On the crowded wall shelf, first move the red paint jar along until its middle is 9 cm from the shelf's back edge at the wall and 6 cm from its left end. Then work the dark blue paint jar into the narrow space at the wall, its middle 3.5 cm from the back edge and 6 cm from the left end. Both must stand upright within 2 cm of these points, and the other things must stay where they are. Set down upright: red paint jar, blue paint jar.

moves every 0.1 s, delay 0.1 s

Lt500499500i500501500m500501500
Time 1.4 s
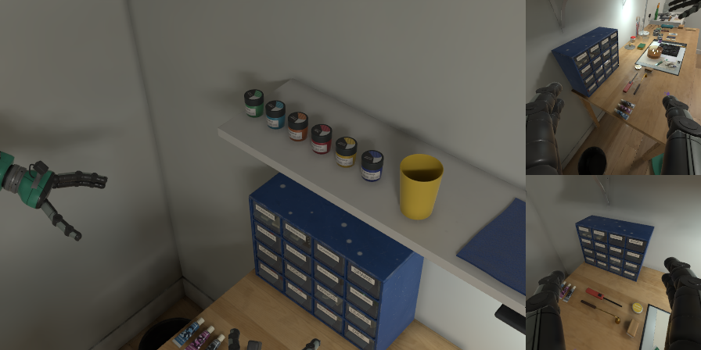C542 R491759425530536588595494471126t500425646i512574647m488574647e436706318 L391759515589543486479511403126t500575645i512426647m488426647e291711478

L503497500t500494500i500506500m500506500
L509492500t500488500i500512500m500512500
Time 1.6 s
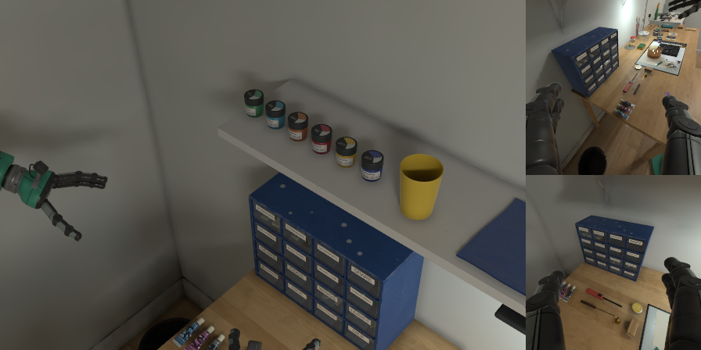C542 R491759425529536588595494471126t500425646i512574647m488574647e436706318 L391758515589543486479512403126t500573646i512428647m488428647e291711478

L516485499t500488500i500512500m500512500
L522478499501500500500t500490500i500511500m500511500
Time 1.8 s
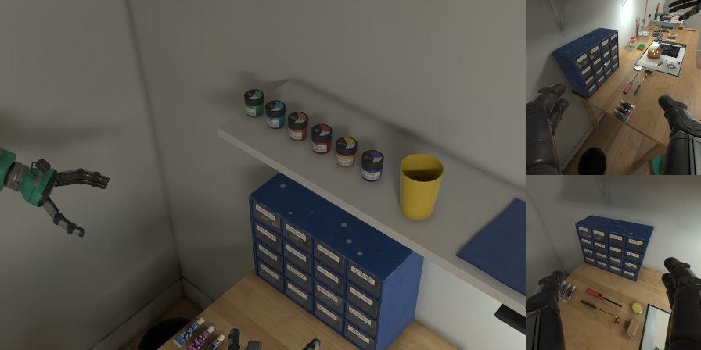C542 R491759425529536588595494471126t500425646i512574647m488574647e436706318 L394756515589543486479511403111t500565646i512437647m488437647e293709478

L529472498t500493500i500511500m500511500
L535467498502499500500t500495500i500511500m500511500
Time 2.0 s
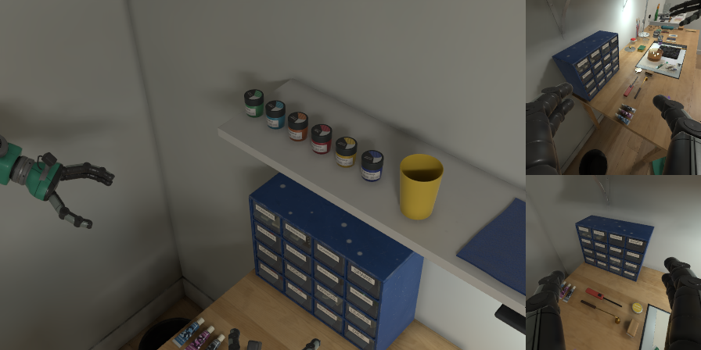C542 R491759425529536588595494471126t500425646i512574647m488574647e436706318 L400750515589544486479512403101t500560646i512442647m488442647e298705478

L540465497t500495500i500511500m500511500
L542464497502499500500t500494500i500511500m500511500
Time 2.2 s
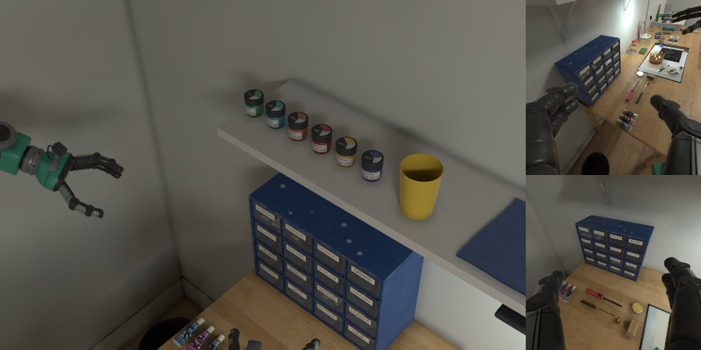C542 R491759425529537588595494471126t500425646i512574647m488574647e436706318 L408743515588545487479513403091t500557646i512449647m488449647e305700478

L544465497t500493500i500511500m500511500
L545465497501499499500t500492500i500511500m500511500
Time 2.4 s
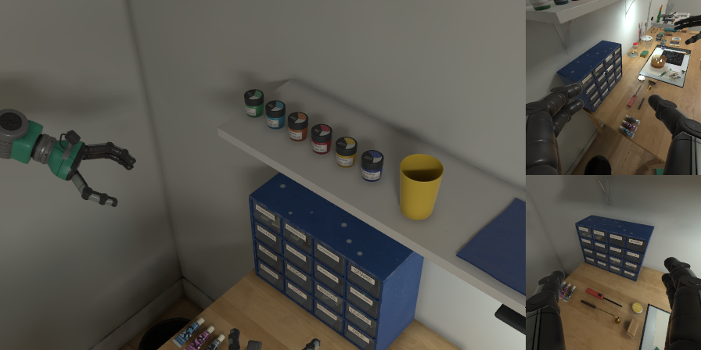C542 R491759425529537588595494471126t500425646i512574647m488574647e436706318 L416735515588546488479514403081t500553646i512455647m488455647e312695478

L546466497501499499500t500491500i500511500m500511500
L546467497502499499500t500491500i500505500m500505500
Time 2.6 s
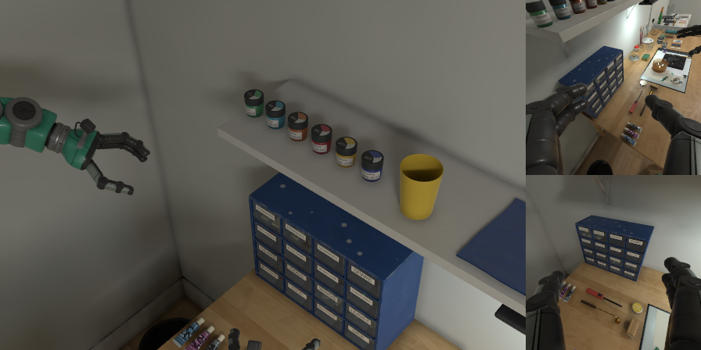C542 R491759425529537588595494471126t500425646i512574647m488574647e436706318 L426728515588546488479515403070t500549646i512461647m488461647e321691478

L547470497502499499500t500491500i500505500m500505500
L548470498502499499500t500492500
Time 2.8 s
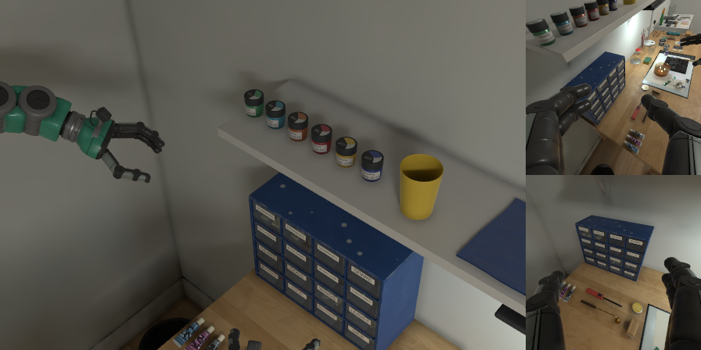C542 R491759425529537588595494471126t500425646i512574647m488574647e436706318 L435722515588546489479516404062t500543646i512464647m488464647e329688477

L550472498t500499500i500501500m500501500
L550473498502499499500t500491498i500509498m500509498
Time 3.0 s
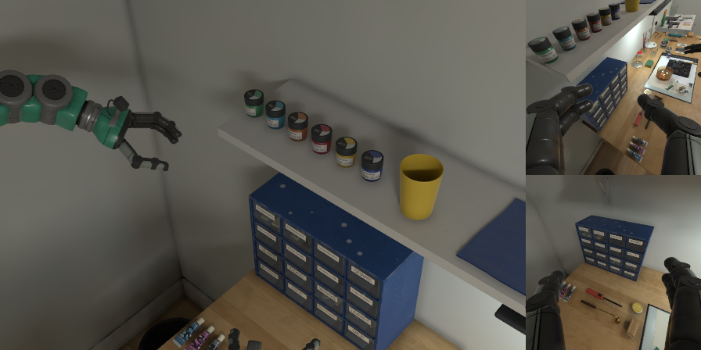C542 R491759425530537588595494471126t500425646i512574647m488574647e436706318 L445715514588547489479517404057t500540646i512466647m488466647e339685478

L551476498502499500500t500497500i500501500m500501500
L552477498t500495500
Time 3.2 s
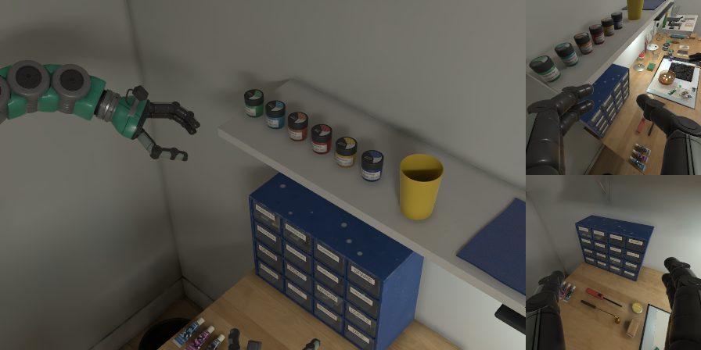C542 R491759425530537588595494471126t500425646i512574647m488574647e436706318 L456710514587548490479518404049t500536645i512470646m488470646e349684478

L553480497502499499500
L554483497502498499500
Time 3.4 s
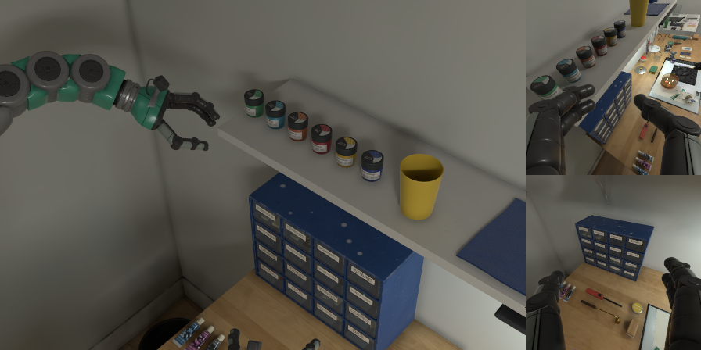C542 R491759425530537588595494471126t500425646i512574647m488574647e436706318 L466706514587548490479519404051t500535646i512467647m488467647e359683479

L555484497502498499500
L557489498
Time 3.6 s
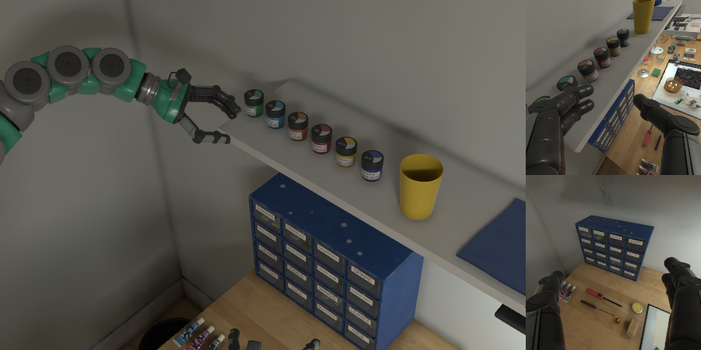C542 R491759425530537588595494471126t500425646i512574647m488574647e436706318 L477702513587549492480521404051t500535646i512467647m488467647e370685479

L553492499501499499500
L548496499502499499500
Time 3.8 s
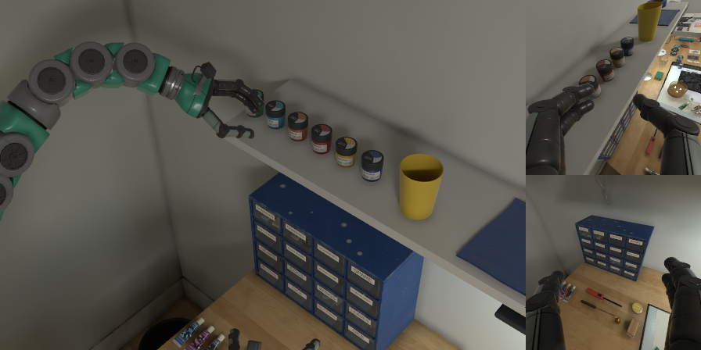C542 R491759425530537588595494471126t500425646i512574647m488574647e436706318 L488700513587549492480521404051t500535646i512467647m488467647e382688482

L541499500
L534500499501499499500
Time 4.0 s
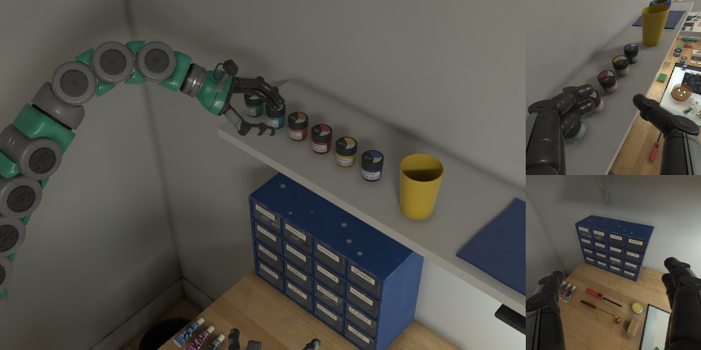C542 R491759425530536588595494471126t500425646i512574647m488574647e436706318 L497699513587549494480523405051t500535646i512467647m488467647e391692484

L527502500
L520502501
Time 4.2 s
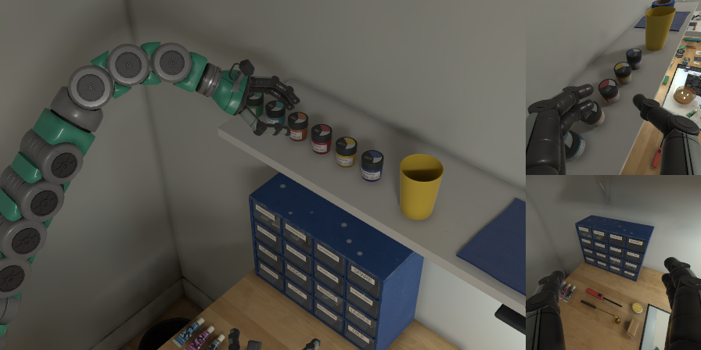C542 R491759425530536588595494471126t500425646i512574647m488574647e436706318 L503699512586550494480523405051t500535646i512467647m488467647e398697486

L512502502500500499500
hold
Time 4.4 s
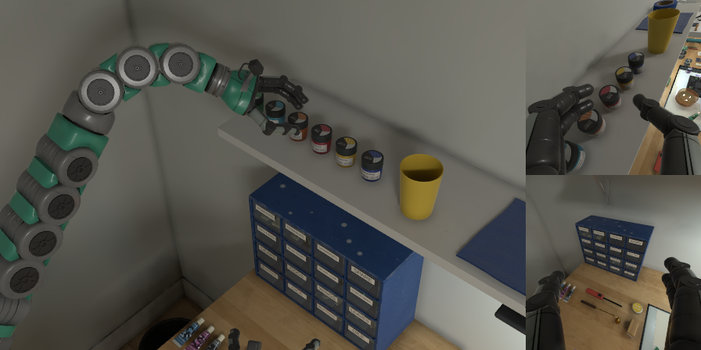C542 R491759425529536588595494471126t500425646i512574647m488574647e436706318 L506700513587550494481523405051t500535646i512467647m488467647e402701488

hold
hold
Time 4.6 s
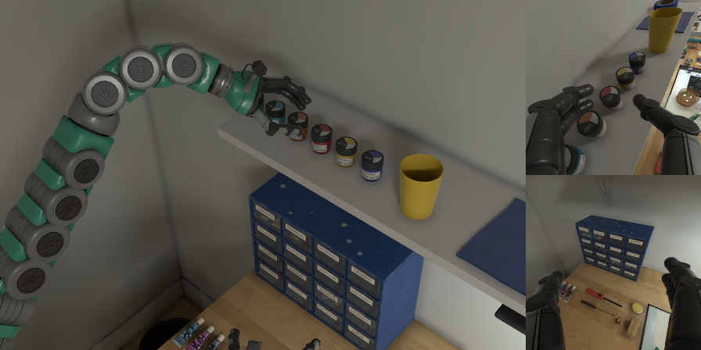C542 R491759425529536588595494471126t500425646i512574647m488574647e436706318 L506700513587549494480523405051t500535646i512467647m488467647e402701488

hold
hold
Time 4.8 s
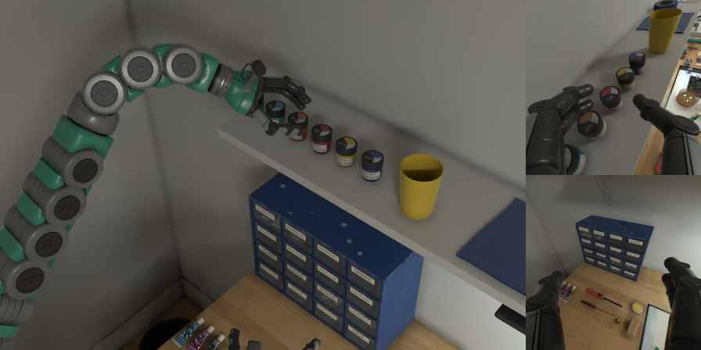C542 R491759425529536588595494471126t500425646i512574647m488574647e436706318 L506700513587549494481523405051t500535646i512467647m488467647e402701488

L505503501500500499500
L510506501
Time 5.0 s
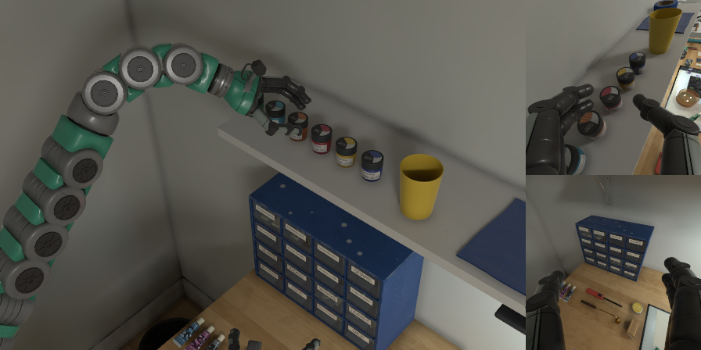C542 R491759425529536588595494471126t500425646i512574647m488574647e436706318 L506700513587549494481523405051t500535646i512467647m488467647e402701488

L516510502500500498500
L519513503
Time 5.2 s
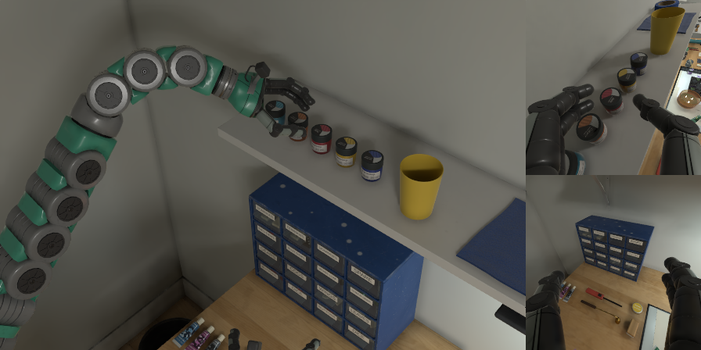C542 R491759425529536588595494471126t500425646i512574647m488574647e436706318 L509702514588548494481524405051t500535646i512467647m488467647e404703489

L520517502
L518518502
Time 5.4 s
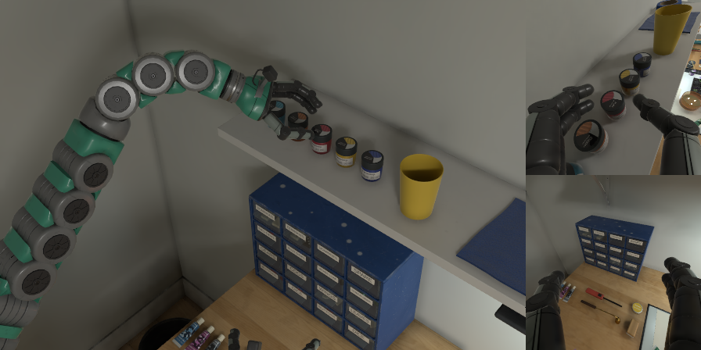C542 R491759425529536588595494471126t500425646i512574647m488574647e436706318 L513705514588548494481524405051t500535646i512467647m488467647e407707490

L512516501500500501500
L506512501
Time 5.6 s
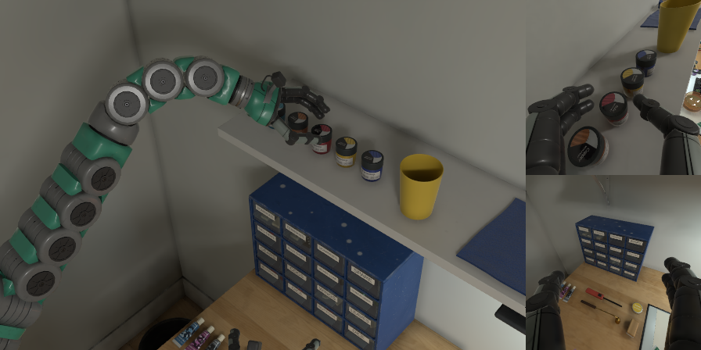C542 R491759425529536588595494471126t500425646i512574647m488574647e436706318 L516709515588548494481523405051t500535646i512467647m488467647e409709490

L503508500500500501500
L500504500500499501500
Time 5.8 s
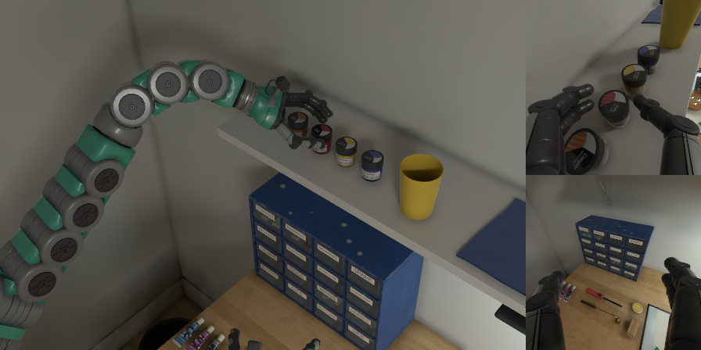C542 R491759425529536588595494471126t500425646i512574647m488574647e436706318 L517710515587548494481523405051t500535646i512467647m488467647e409708490

L500503500
hold
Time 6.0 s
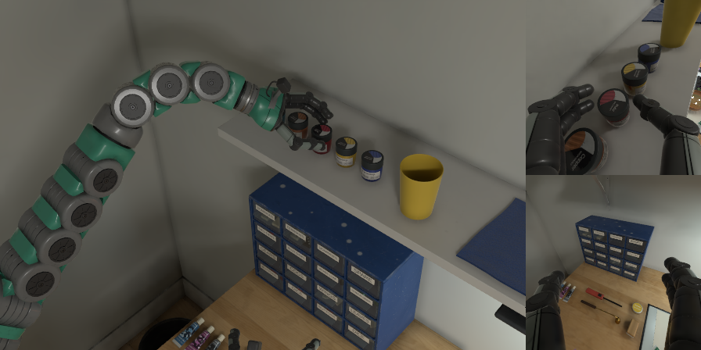C542 R491759425529536588595494471126t500425646i512574647m488574647e436706318 L517711515587549495481523405051t500535646i512467647m488467647e409708489

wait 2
Lt500494500i500505500m500505500
Lt500490500
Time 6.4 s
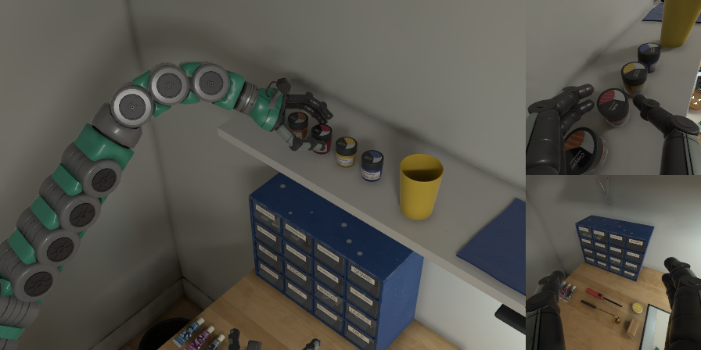C542 R491759425529536588595494471126t500425646i512574647m488574647e436706318 L517711515587549495481523405050t500534646i512467647m488467647e409708489

Lt500495500i500505500m500505500
Lt500494500i500506500m500506500
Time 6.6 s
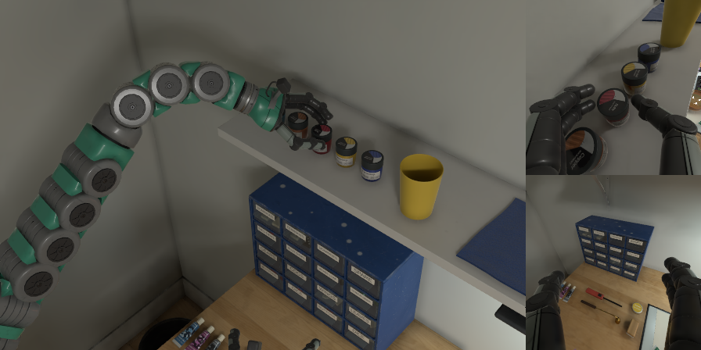C542 R491759425529536588595494471126t500425646i512574647m488574647e436706318 L517711515587549495481523405041t500528646i512470647m488470647e409708489

Li500506500m500506500
Lt500498499i500501499m500501499
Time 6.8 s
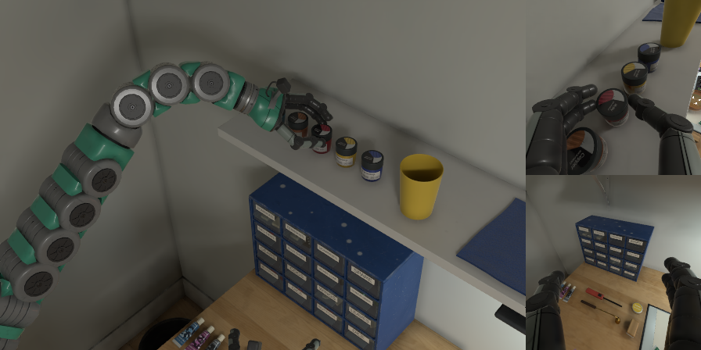C542 R491759425529536588595494471126t500425646i512574647m488574647e436706318 L517711515587549495481523405037t500527646i512473647m488472647e409708489

Lt500488496i500507498m500509497
Lt500478491i500514495m500516494
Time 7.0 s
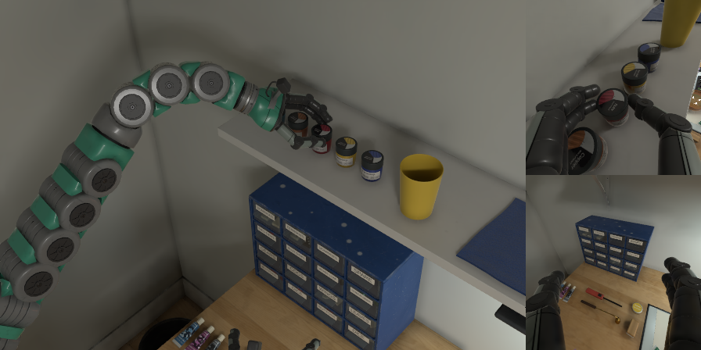C542 R491759425529536588595494471126t500425646i512574647m488574647e436706318 L517711515587549495481523405036t500527646i512475646m488472647e409708489

L500498500t500477491i500516495m500519494
L500495500500500499500m500522494
